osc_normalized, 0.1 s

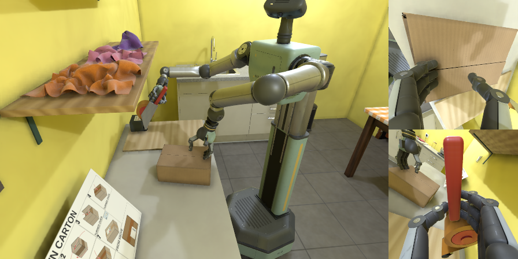R 613 -346 284, 40 91 -14, 74 -22 63, 16, tips 0 -16 144, 23 18 147, 0 17 146, -23 16 146. L 510 31 134, 29 -18 -94, 80 -49 35, 60, tips 0 39 145, 23 -38 146, 0 -38 147, -23 -38 147. Base. Camera 870 863 786, -33 -80 -50, -92 38 -1

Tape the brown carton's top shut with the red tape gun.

[0.048, 0.133, 0.069, 0.050, 0.078, -0.056, 0.98, 0.000, 0.000, 0.000, 0.000, 0.000, -0.009, 0.000, 0.000, 0.000, 0.000, 0.000, 0.000, 0.000, 0.002, 0.000, 0.000, 0.000, 0.000, 0.04, 0.000, 0.000, 0.000, 0.000, 0.000, 0.000, 0.000, 0.000, 0.000, 0.000, 0.000, 0.000, 0.000, 0.000, 0.000]
